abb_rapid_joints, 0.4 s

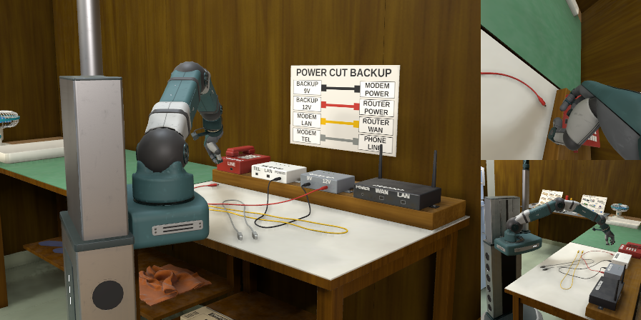R joints -59 56 58 29 -33, 452 643 95, 32 -10 -94, 9 99 -8, 9, tips 18 30 106, 18 64 108, 6 43 74. Torso joints 575. Base. Camera -275 -1181 453, 40 90 -17, 91 -41 -1
MoveAbsJ [-59.1,56.2,58.1,28.7,-33.0], vmax, fine, tool0;
g_MoveTo 8.6;
Set_thumb [17.7,30.0,106.5];
Set_index [17.8,64.1,108.0];
Set_middle [6.4,43.1,74.1];
Set_torso [575.3];
Set_base [0.0,0.0,0.0];

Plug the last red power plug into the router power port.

MoveAbsJ [-60.9,67.3,43.4,28.9,-19.8], vmax, fine, tool0;
g_MoveTo 9.1;
Set_thumb [17.8,29.6,106.8];
Set_index [17.9,64.4,107.9];
Set_middle [6.4,43.2,74.3];
Set_base [0.2,0.0,0.0];
